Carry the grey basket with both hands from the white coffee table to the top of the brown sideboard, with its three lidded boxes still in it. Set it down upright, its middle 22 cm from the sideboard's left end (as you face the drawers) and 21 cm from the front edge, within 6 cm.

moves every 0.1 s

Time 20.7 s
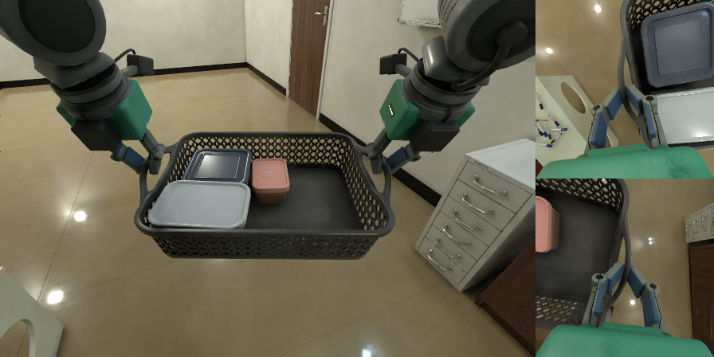C536 R543554331498593536600502501007e619485276 L453554331501593536600499499006e425455246 E500536

B488480422
B488480424
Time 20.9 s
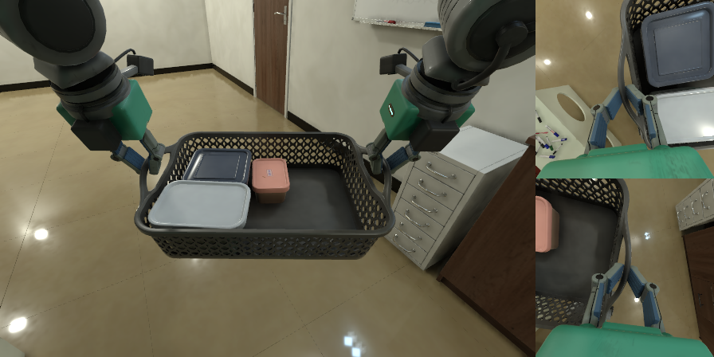C536 R543554331498593536600502501007e619485276 L453554331501593535600499499006e425455246 E500536

B488481426
B489482429
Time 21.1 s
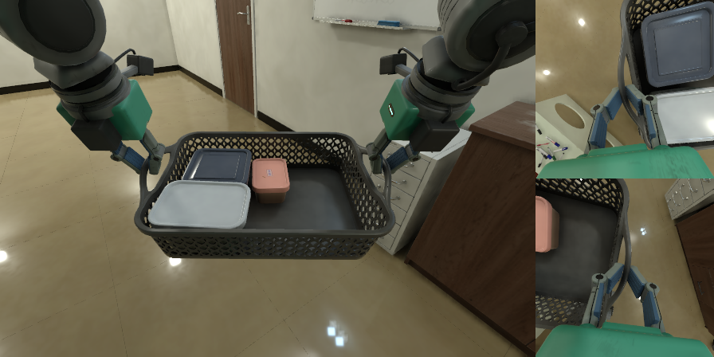C536 R543554331498593536600502501007e616485280 L453554331501593535600499499006e423455245 E500536

B490482431
B490483434
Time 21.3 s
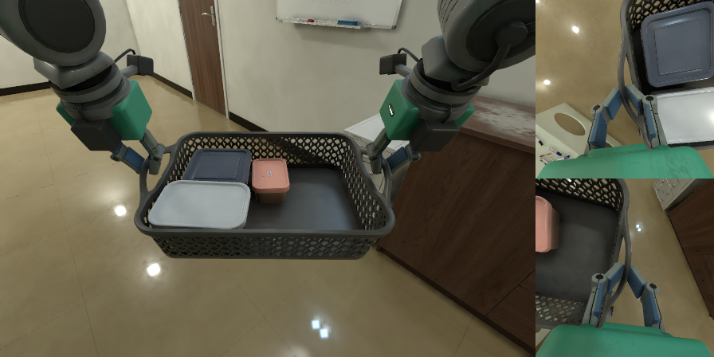C536 R543554331498593537600502501007e616485279 L453554331501593536600499499006e423455245 E500536

B490484437
B491484440
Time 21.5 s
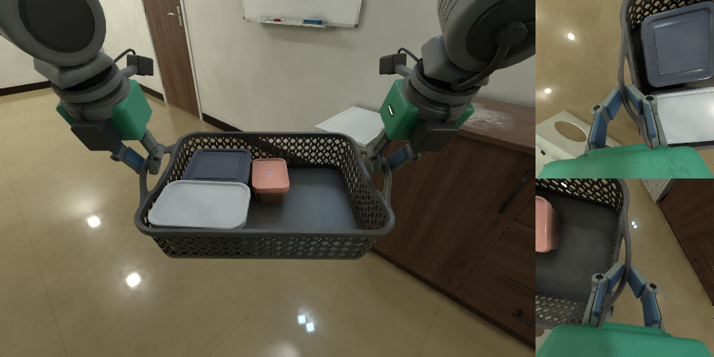C536 R543554331498593536600502501007e617485279 L453554331501593536600499499006e423455245 E500536

B491485442
B492486446
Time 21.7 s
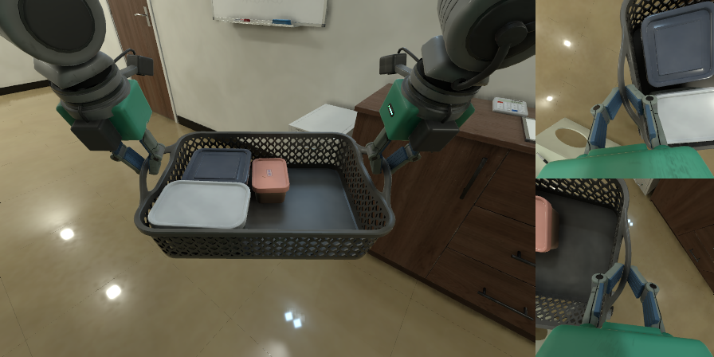C536 R543554331498593536600502501007e617485279 L453554331501593535600499499006e423455245 E500536

B493487450
B493488453
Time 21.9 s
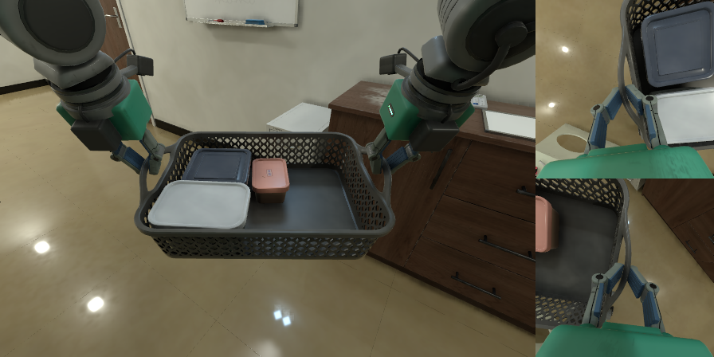C536 R543554331498593537600502501007e617485279 L453554331501593536600499499006e423455245 E500536

B493489456
B494489460
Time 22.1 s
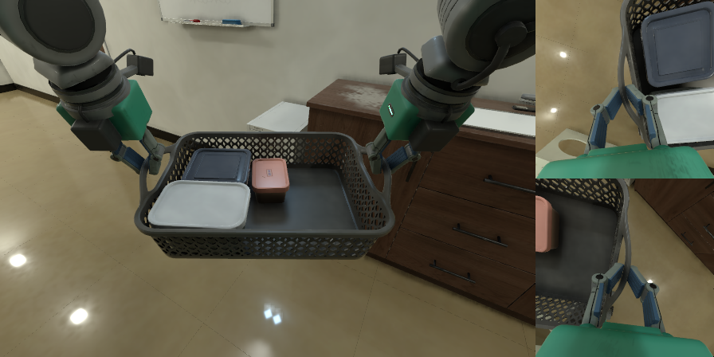C536 R543554331498593537600502501007e617485278 L453554331501593536600499499006e423455246 E500536

B495490464
B495492468
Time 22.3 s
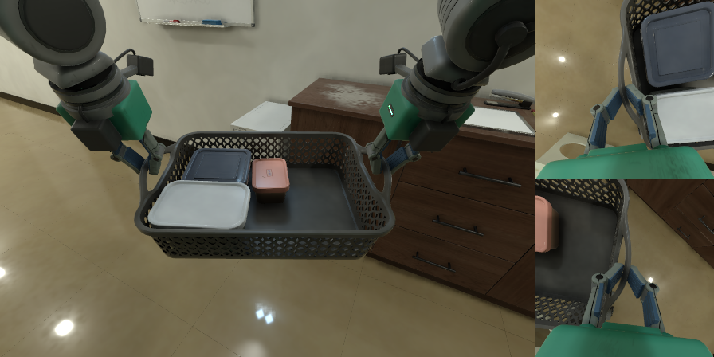C536 R543554331498593537600502501007e618485278 L453554331501593536600499499006e424455246 E500536

B496493472
B497494476
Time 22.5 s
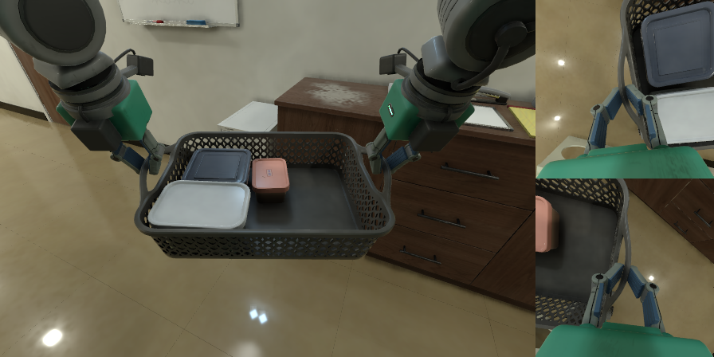C536 R543554331498593537600502501007e619485276 L453554331501593536600499499006e424455247 E500536

B497494480
B498495484
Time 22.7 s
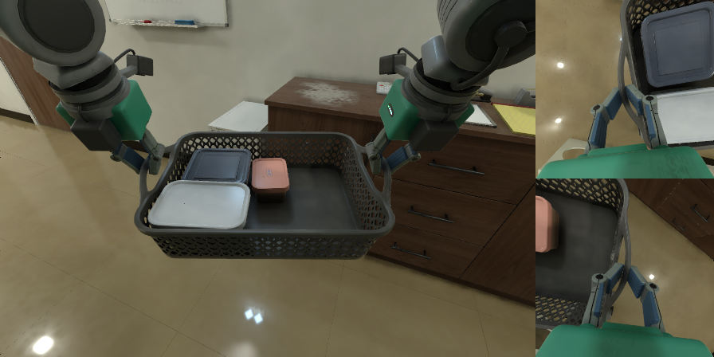C536 R543554331498593536600502501007e618485277 L453554331501593536600499499006e424455246 E500536

B499497488
B499498492
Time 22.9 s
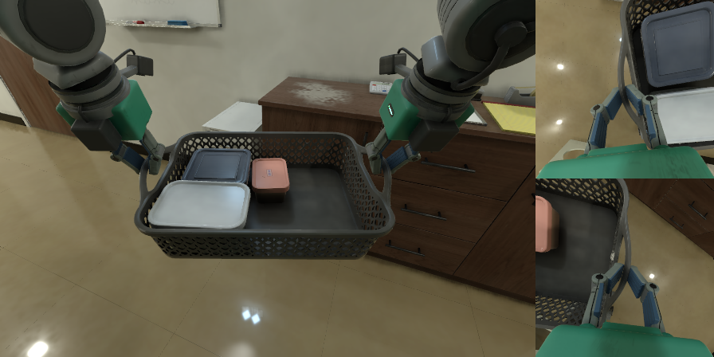C536 R543554331498593536600502501007e618485276 L453554331501593536600499499006e424455246 E500536

hold
hold
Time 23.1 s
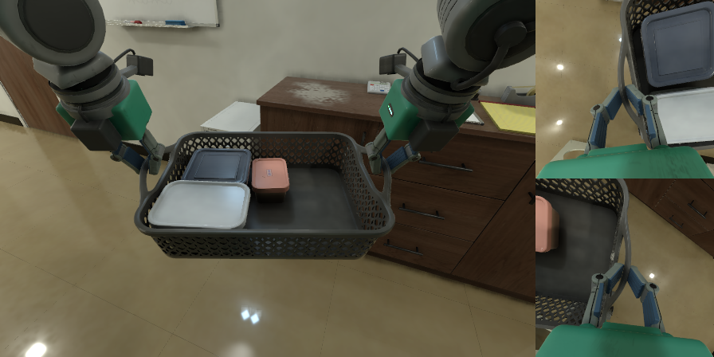C536 R543554331498593537600502501007e619485276 L453554331501593536600499499006e424455247 E500536

hold
hold
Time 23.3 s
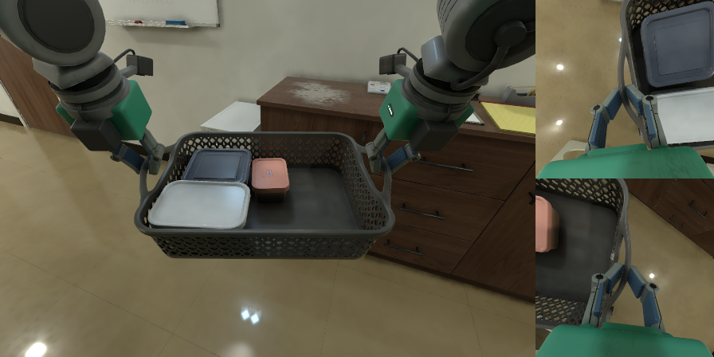C536 R543554331498593536600502501007e619485276 L453554331501593536600499499006e425455247 E500536

hold
hold
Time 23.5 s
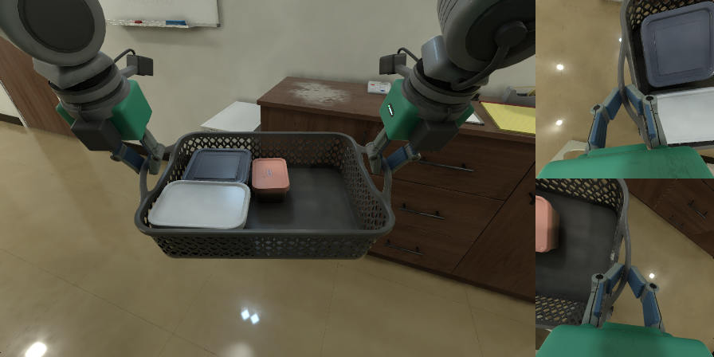C536 R543554331498593536600502501007e619485276 L453554331501593536600499499006e425455247 E500536

hold
B505501499
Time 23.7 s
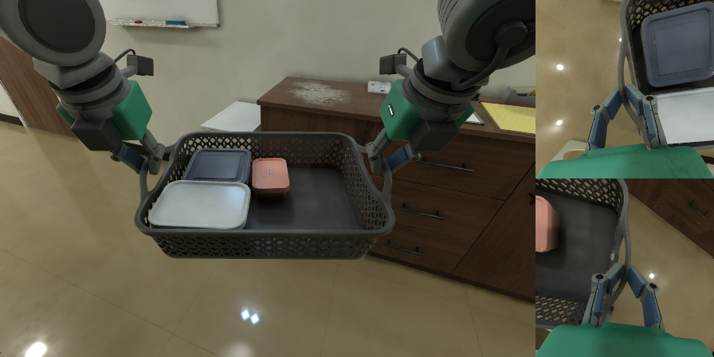C536 R543554331498593537600502501007e619485276 L453554331501593536600499499006e425455247 E500536

B511502497
B518503494
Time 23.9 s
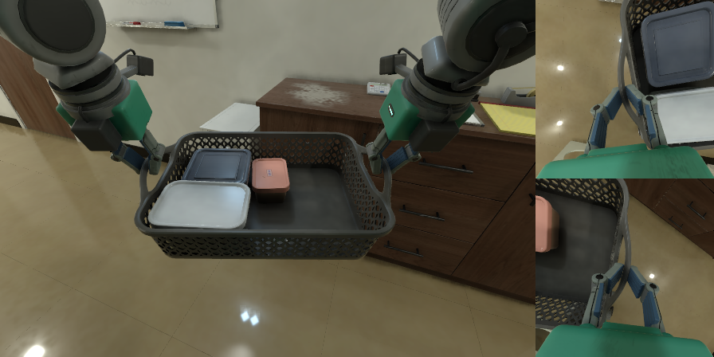C536 R543554331498593537600502501007e619485276 L453554331501593536600499499006e425455246 E500536

B524505493
B530506491
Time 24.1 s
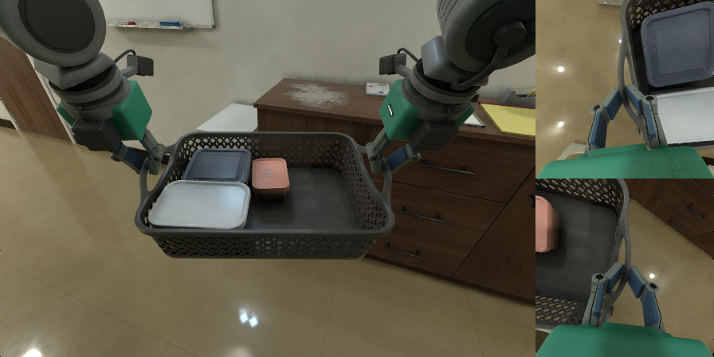C536 R543554331498593537600502501007e619485275 L453554331501593536600499499006e425455245 E500536

B536507489
B541507488
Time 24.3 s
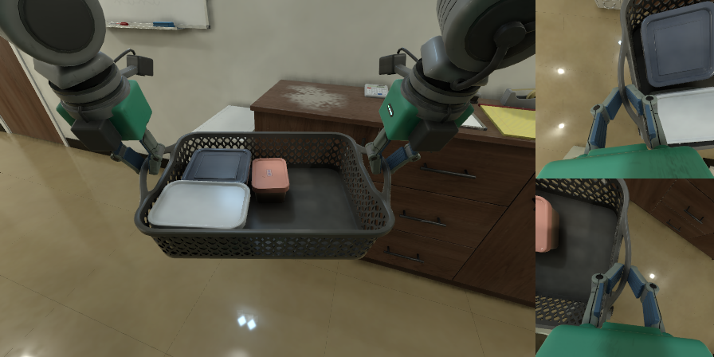C536 R543554331498593537600502501007e619485275 L453554331501593536600499499006e425455244 E500536

B546508487
B551509485
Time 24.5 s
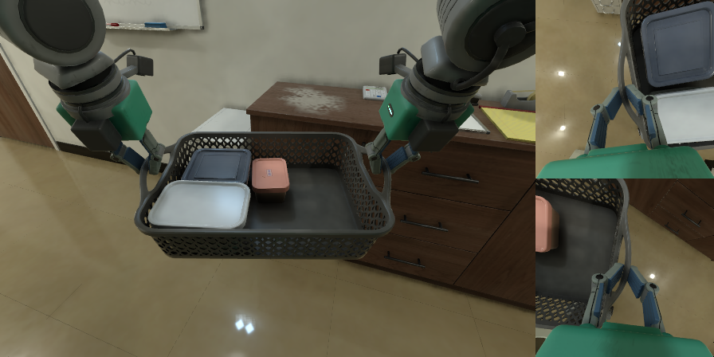C536 R543554331498593537600502501007e619485274 L453554331501593536600499499006e425455244 E500536

B556510484
B559510483
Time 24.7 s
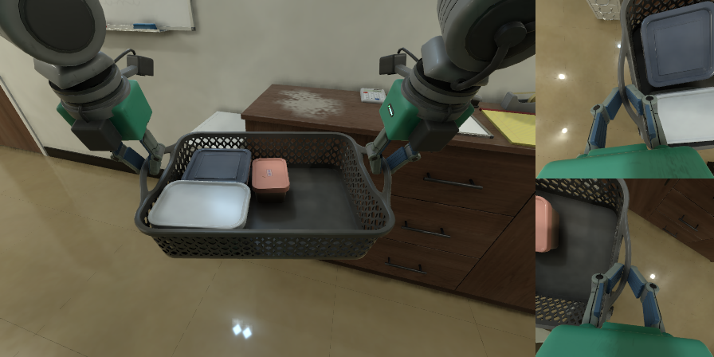C536 R543554331498593537600502501007e619485274 L453554331501593536600499499006e425455243 E500536

B563511481
B565512481
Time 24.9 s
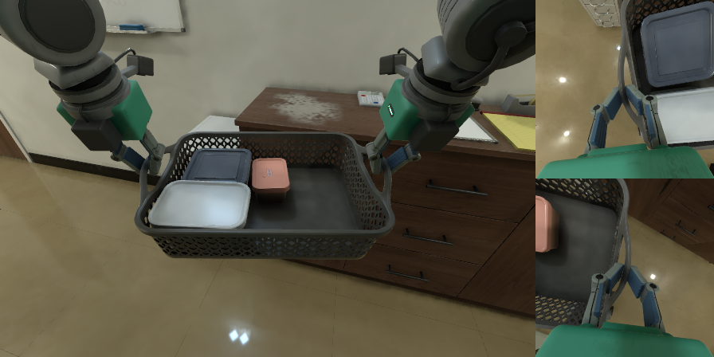C536 R543554331498593536600502501007e619485273 L453554331501593536600499499006e425455243 E500536

B568512480
B570512479
